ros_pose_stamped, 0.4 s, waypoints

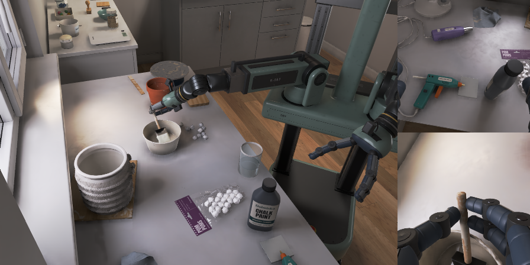R 393 -674 111, 5 -75 -66, -89 26 -36, 5, tips 0 -12 145, 12 10 147, -12 11 146. L 655 -5 297, 60 -48 -64, -62 -79 0, 126, tips 0 75 145, 12 -74 147, -12 -74 147. Camera 1303 -96 853, -72 -30 -62, -41 91 3
right_pose: {position: {x: 0.3929, y: -0.6745, z: 0.1107}, orientation: {x: 0.487, y: -0.770, z: 0.361, w: 0.198}}
right_gripper: {position: 0.0053}
right_thumb: {thumb_x: 0.0000, thumb_y: -0.0120, thumb_z: 0.1455}
right_index: {index_x: 0.0115, index_y: 0.0099, index_z: 0.1471}
right_middle: {middle_x: -0.0115, middle_y: 0.0109, middle_z: 0.1464}
left_pose: {position: {x: 0.6548, y: -0.0050, z: 0.2969}, orientation: {x: 0.856, y: -0.296, z: 0.401, w: 0.139}}
left_gripper: {position: 0.1261}
left_thumb: {thumb_x: 0.0000, thumb_y: 0.0751, thumb_z: 0.1453}
left_index: {index_x: 0.0115, index_y: -0.0744, index_z: 0.1466}
left_middle: {middle_x: -0.0115, middle_y: -0.0741, middle_z: 0.1466}

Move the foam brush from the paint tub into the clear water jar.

right_pose: {position: {x: 0.4114, y: -0.6597, z: 0.2295}, orientation: {x: 0.510, y: -0.722, z: 0.384, w: 0.267}}
right_gripper: {position: 0.0000}
right_thumb: {thumb_x: 0.0000, thumb_y: -0.0023, thumb_z: 0.1419}
right_index: {index_x: 0.0115, index_y: 0.0012, index_z: 0.1439}
right_middle: {middle_x: -0.0115, middle_y: 0.0049, middle_z: 0.1443}
left_pose: {position: {x: 0.6547, y: -0.0048, z: 0.2970}, orientation: {x: 0.856, y: -0.296, z: 0.401, w: 0.139}}
left_thumb: {thumb_x: 0.0000, thumb_y: 0.0753, thumb_z: 0.1452}
left_index: {index_x: 0.0115, index_y: -0.0743, index_z: 0.1461}
left_middle: {middle_x: -0.0115, middle_y: -0.0734, middle_z: 0.1466}
